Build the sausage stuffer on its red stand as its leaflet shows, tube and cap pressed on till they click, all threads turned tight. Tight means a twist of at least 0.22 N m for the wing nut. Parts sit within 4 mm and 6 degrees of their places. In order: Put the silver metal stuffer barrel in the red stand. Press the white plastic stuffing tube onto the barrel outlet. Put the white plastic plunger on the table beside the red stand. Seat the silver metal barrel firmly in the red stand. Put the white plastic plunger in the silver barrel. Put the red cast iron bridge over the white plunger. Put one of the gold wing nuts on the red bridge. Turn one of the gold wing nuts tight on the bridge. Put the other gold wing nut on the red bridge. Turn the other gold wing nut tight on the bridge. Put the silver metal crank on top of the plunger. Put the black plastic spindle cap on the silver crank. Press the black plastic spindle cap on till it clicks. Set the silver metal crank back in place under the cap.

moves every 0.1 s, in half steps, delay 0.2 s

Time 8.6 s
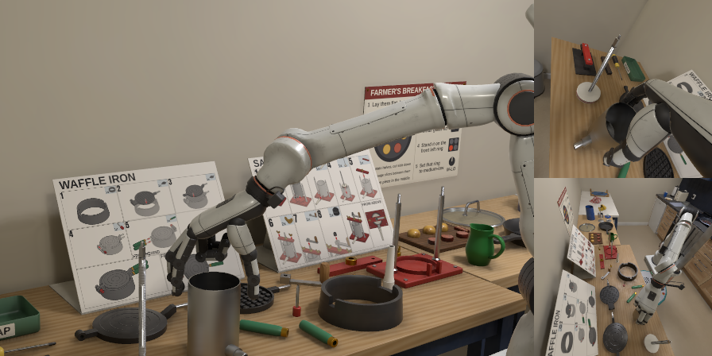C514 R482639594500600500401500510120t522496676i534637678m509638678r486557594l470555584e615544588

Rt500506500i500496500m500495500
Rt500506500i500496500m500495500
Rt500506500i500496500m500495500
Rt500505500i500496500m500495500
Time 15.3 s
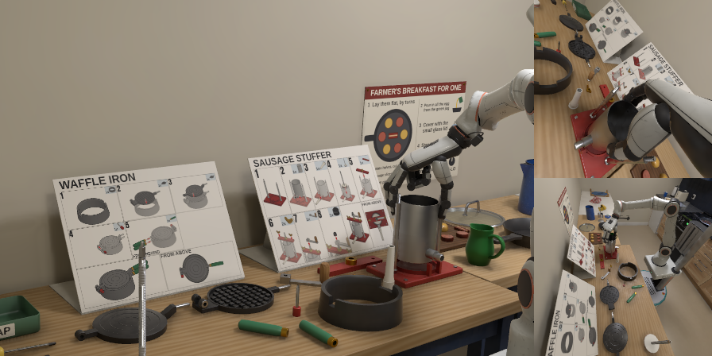C514 R602630717500600500403500523091t522511677i534624678m509624678r486560580l469560572e640544612

hold
R498496494
hold
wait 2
R504498499498500501500
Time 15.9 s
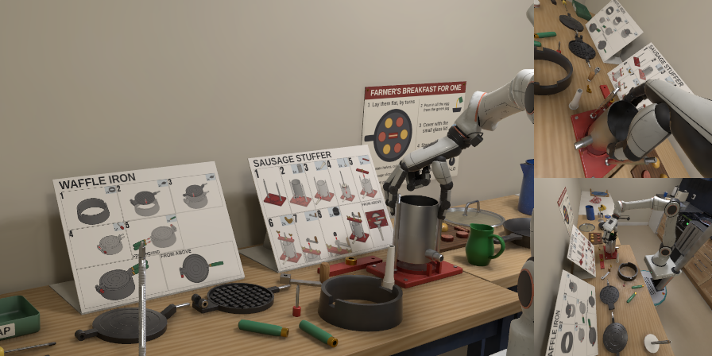C514 R602631717500600500403500523091t522511677i534624678m509624678r486560580l469560572e640544612

R506502498497500499500
R506508500497500499500
R506512498497502499500t503533496r500502499
R506518498
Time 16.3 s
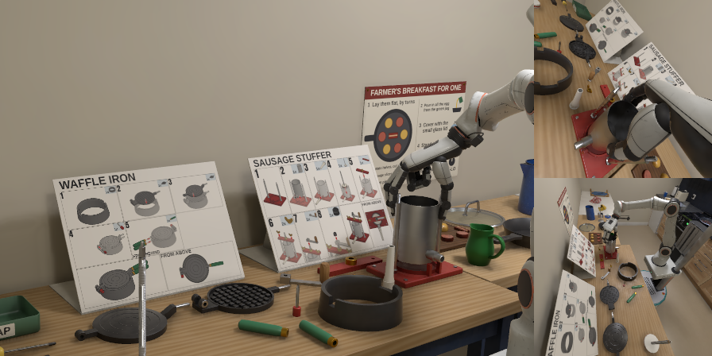C514 R602631717500600499403500523091t522511677i534624678m509624678r486560580l469560572e640545613

R503518497500500500500
R502514499
R499506498
R499500498
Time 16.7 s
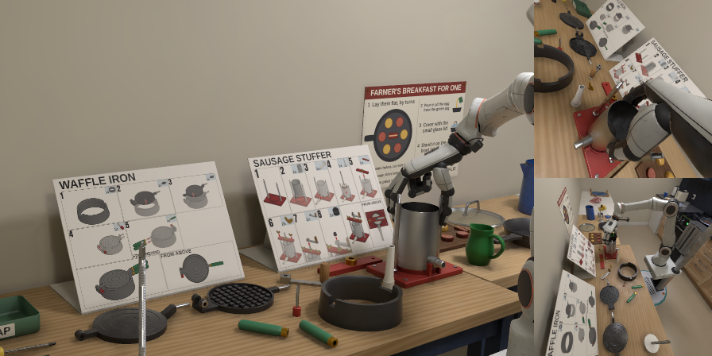C514 R603635717501600498403501524091t522512677i534625678m509624678r486561579l469560572e640545614

hold
hold
R501492497
R501486497
R502476499499500503500
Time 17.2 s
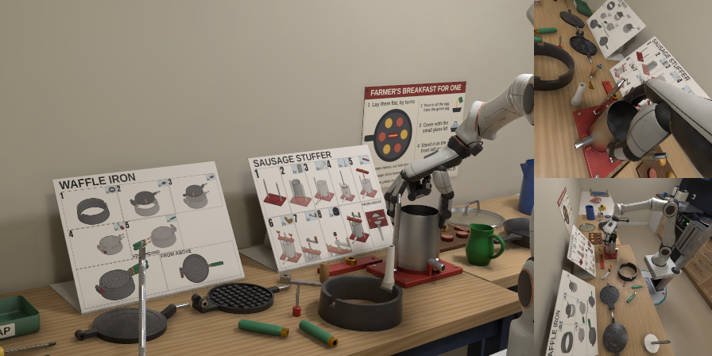C514 R603637717501600498403501524091t522512677i534625678m509624678r486561579l469560572e640545614

R502470499
R503474501498498501500t501532496
R500482500
hold
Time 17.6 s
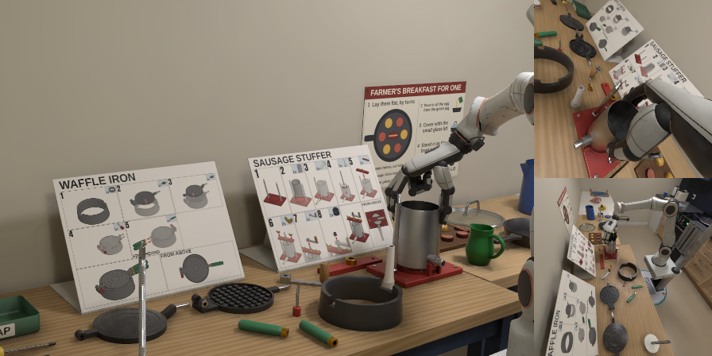C514 R603633717500600498403500524091t523512677i534625678m509624678r486561579l469560572e641545614

R499494498
R501494497
hold
hold
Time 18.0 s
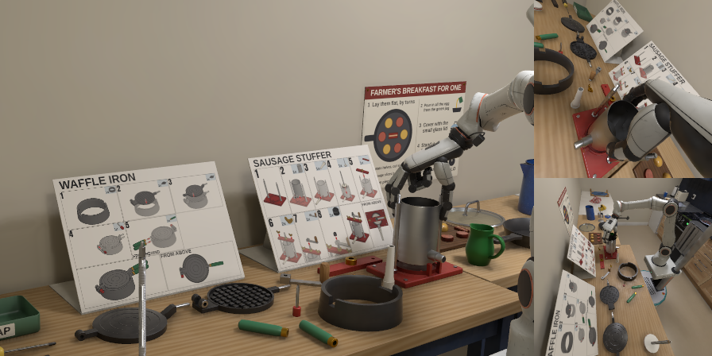C514 R603631717500600497403501523091t523512677i534625678m509624678r486561579l469560572e641545615

hold
R501500497
R502508499502500499500
R500516500
R499520498
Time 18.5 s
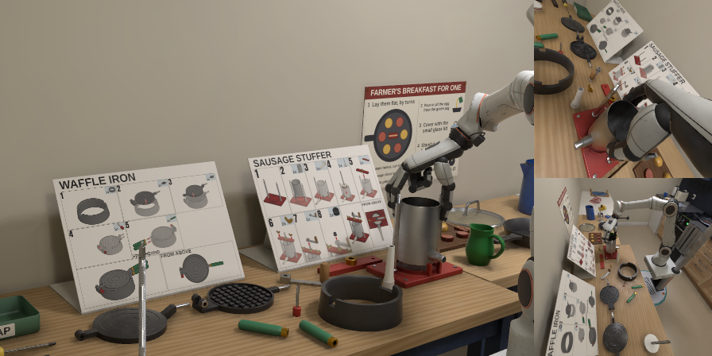C514 R603632717500600497403501523091t523512677i534625678m509624678r486561579l469560572e641545615

R501518497
R501512497502500499500
Rt500532496
hold
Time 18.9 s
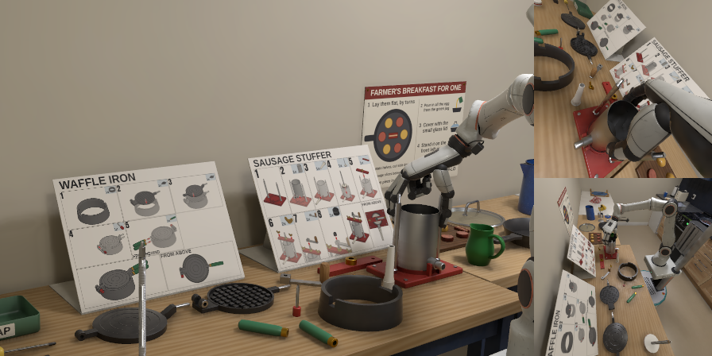C514 R603637717500600498403501523091t522512677i534625678m509624678r486561579l469560572e641546615

R501498497
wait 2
R501500497t500516499i499492500m500492499
Rt501500500i500499500m500499500
R501498497t500499500i500501500m500501500
Rt500499500i500502500m500501500
Rt500499500i500502500m500502500
Rt500498500i500503500m500503500
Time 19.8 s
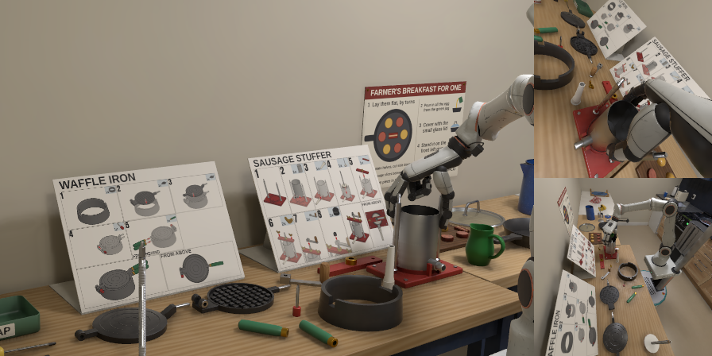C514 R603637717500600499403501523095t522509676i534626678m509626678r486561579l469560572e641545615

Rt500490500i500508500m500509500r500498505l501498505
Rt500487500i500511500m500511500l500498505
Ri500507500m500507500r500497509l501497508
Rt500496500i500501500m500502500r500499506l500499505
Rr500500505l500500504
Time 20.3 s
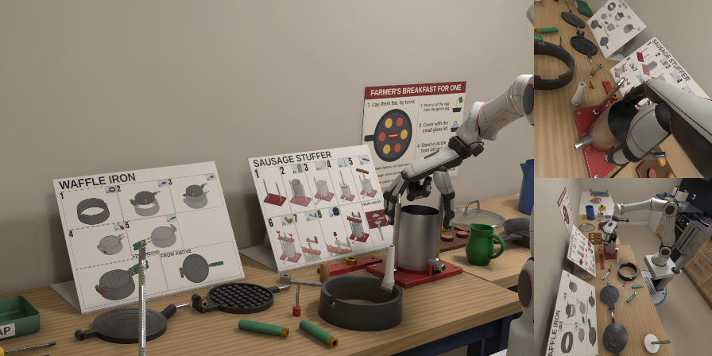C514 R603637717500600499403501523118t522498676i534638678m509637678r486559584l469557576e641545615

Rt500501500r500500503l500500502
Rr500500503l501500502
Rl501500502
R500500500r500499502l501500502
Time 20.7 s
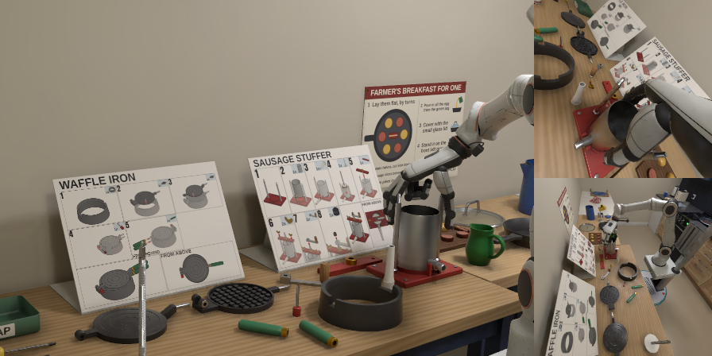C514 R603637717500600499403501523119t522496676i534637678m509637678r486558591l469556582e641545615

hold
Rr500499501l500499501
R501498497
hold
R501492497
R499482498l501500500
R499466498
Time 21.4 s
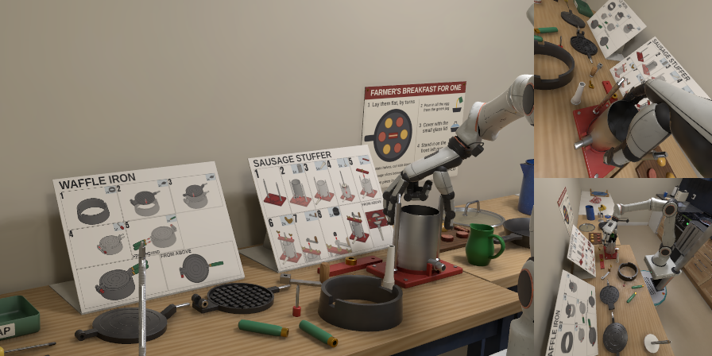C514 R603637717500600499403501523119t522497676i534637678m509637678r486557594l469555585e640545615

R501446497
R504428492501502497500t500506500i500495500m500494500
R505416485502504495500t500512500i500489500m500489500
R508408474506508492500t500513500i500489500m500488500
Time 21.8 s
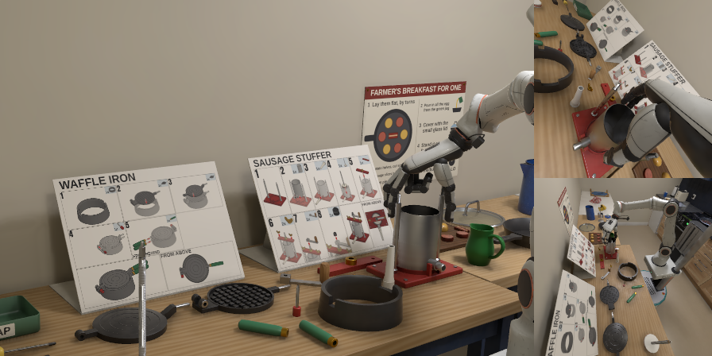C514 R603630717500600499403501523119t522497676i534637678m509637678r486557594l470555585e641545614

R514406461506514487500t500512500i500489500m500488500
R514406450509518484500t500511500i500489500m500488500
R515406446510522482500t500511500i500488500m500488500
R514408444512524479500t500510500i500488500m500488500
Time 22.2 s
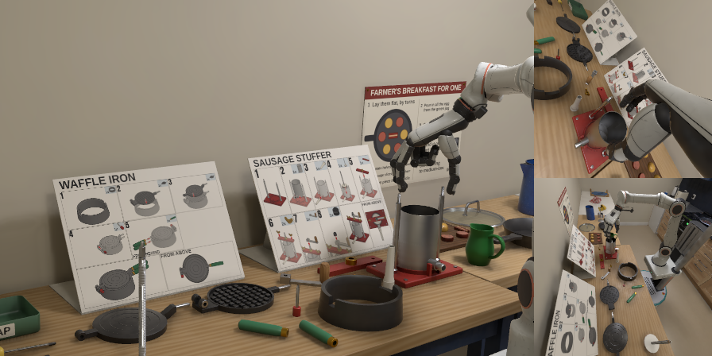C514 R606611712506600502405505530091t522511677i534624678m509623678r486557594l470555585e641542602

R512412445511524477500t500509500i500488500m500488500
R510414444513524476500t500509500i500488500m500488500
R508418444513524476500t500509500i500488500m500489500
R506422443513524476500t500509500i500494500m500495500
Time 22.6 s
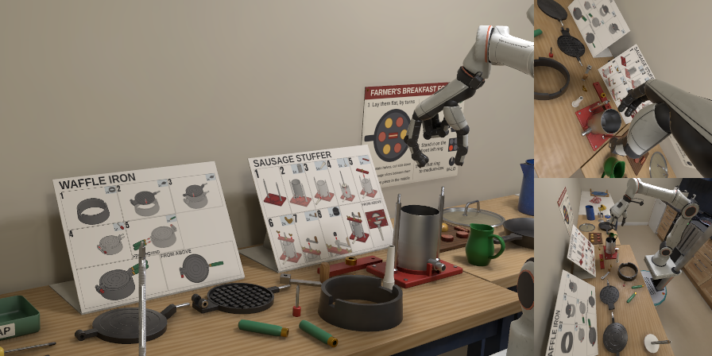C514 R609591701522597509413515547061t522524677i534608678m509607678r486557594l470555585e642540583

R502428446513526476500t500501500
R499434443513526476500t500510498i499493498m500493498r500500498l500500498
R494440441512526475500t500503500i500499500m500499500r500500501l501500500
R488452441511524477500t500506499i500497499m500497499r500500499l500500499
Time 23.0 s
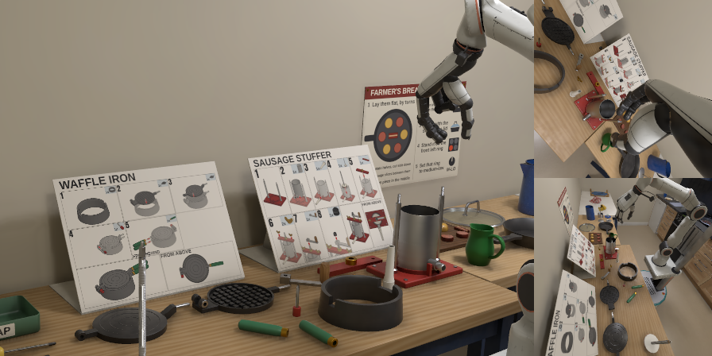C514 R611574689540591513427522565042t522534677i534597678m509597678r486557594l470555585e647542571

R478472442510522480500t501512497i499495499m500495498r500501496l500501497
R466504452509522478500t500499501i500502501m500502501r500500501l500500501
R455542469510524475500i500504501
R449570488510526475500t499492502
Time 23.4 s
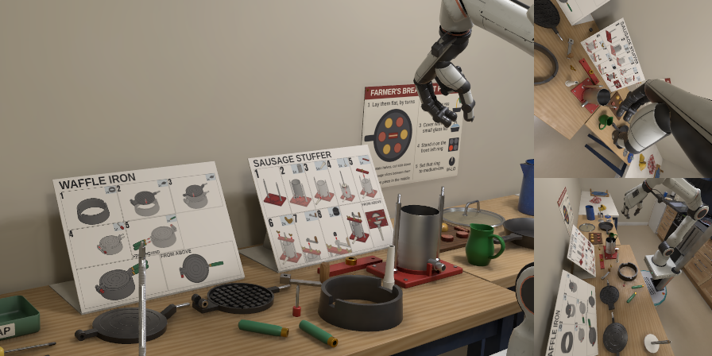C514 R609563676556582514444525579028t522542675i533592677m509592676r486557591l470556583e654543570

R451582500510526475500m500501500
R456586509510526475500
R458588513513526476500
R459590516513526476500
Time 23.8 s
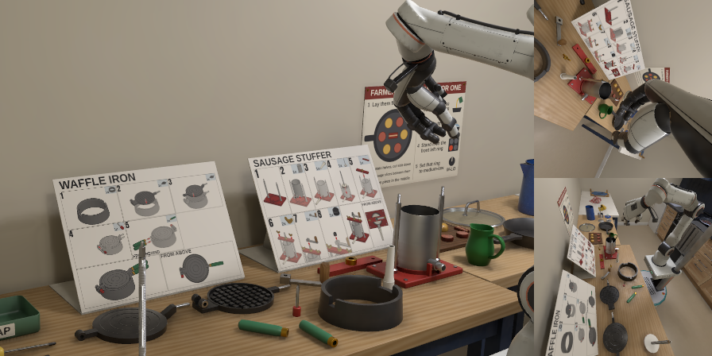C514 R600574672571570509465524590037t521537677i533596678m509596678r486557594l470555585e651541578

R460592520513526476500
R464594525513524476500
R464598525513524476500
R467598526512524479500
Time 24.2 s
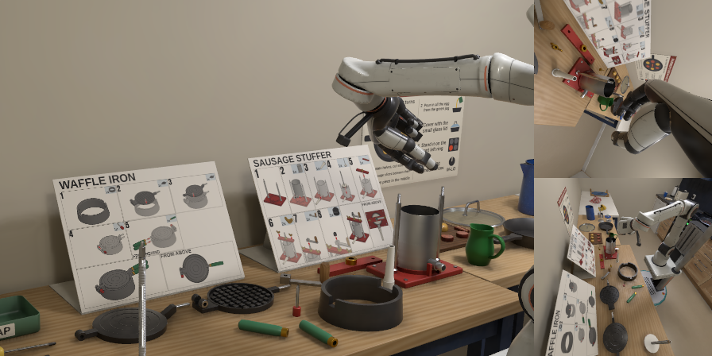C514 R592593675583556500488518598037t521537677i533596678m509596678r486557594l470555585e634541590

R466600529512522479500
R470598530510520482500
R472600529511518483500
R478590527509514488500
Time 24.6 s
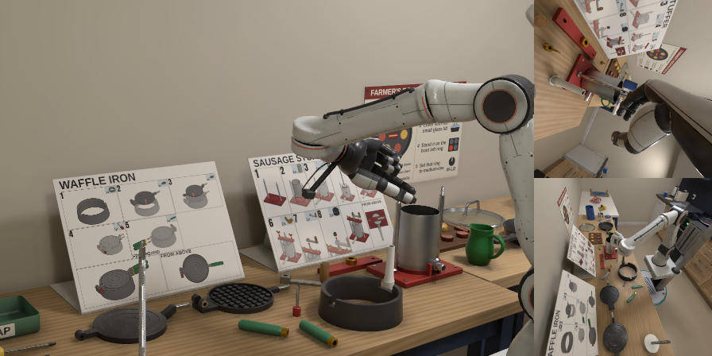C514 R584614680590542489508509599037t521537677i533596678m509596678r486557594l470555585e611548604

R487572517506508492500
R496550508503504497500
R501526502
R503512501
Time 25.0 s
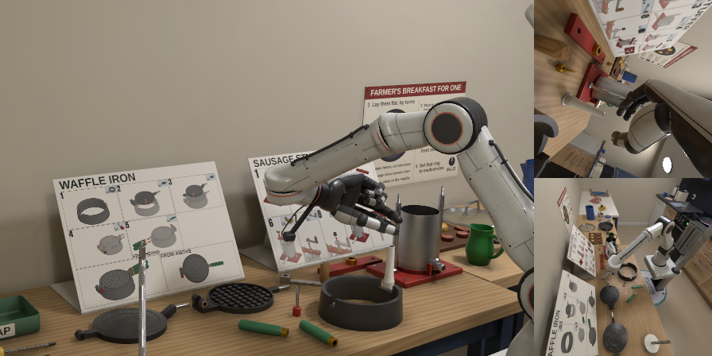C514 R579634685592533480520501598037t521537677i533596678m509596678r486557594l470555585e594560615

R502502499
hold
hold
R502498499500500500500
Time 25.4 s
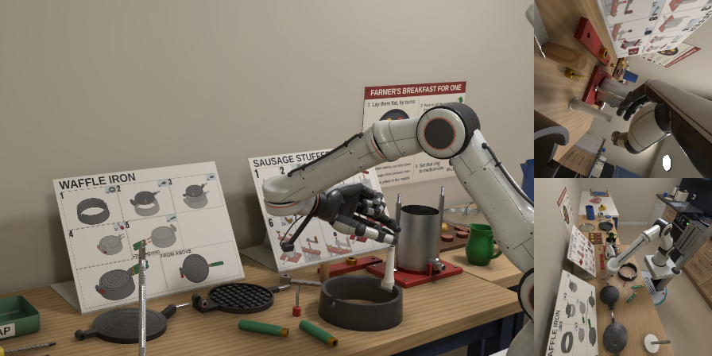C514 R578638686592533480521501598037t521537677i533596678m509596678r486557594l470555585e592562617

hold
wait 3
R504498501
hold
R504500501
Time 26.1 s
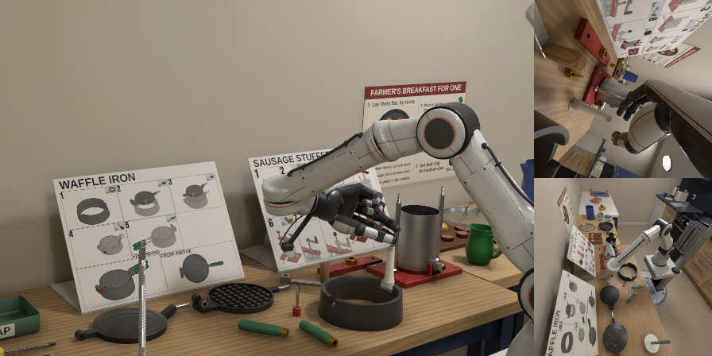C514 R578638686592533480521501598037t521537677i533596678m509596678r486557594l470555585e592562617

hold
hold
R502508499
R502522499
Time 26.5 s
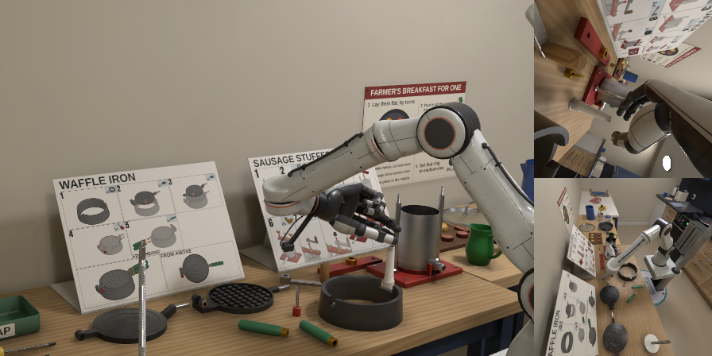C514 R579638686592533480521501598037t521537677i533596678m509596678r486557594l470555585e592562617

R503542501
R503554501503500501500
R502556499
R502548499t500503500i500498500m500497500
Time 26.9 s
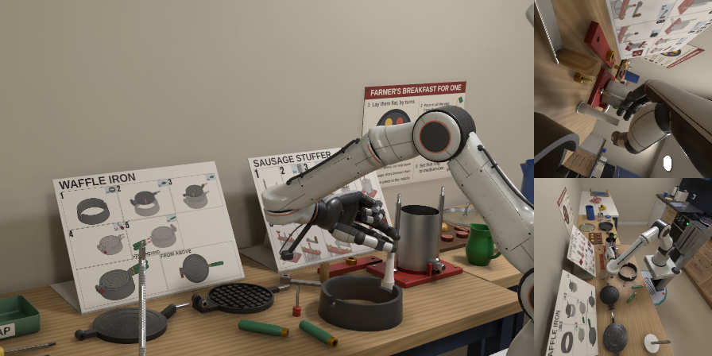C514 R579645686592533480521501598037t521537677i533596678m509596678r486557594l470555585e591564618

R502534499t500506500i500496500m500495500
R503518501i500496500m500495500
R502506499t500505500i500496500m500495500
Rt500504500i500496500m500495500
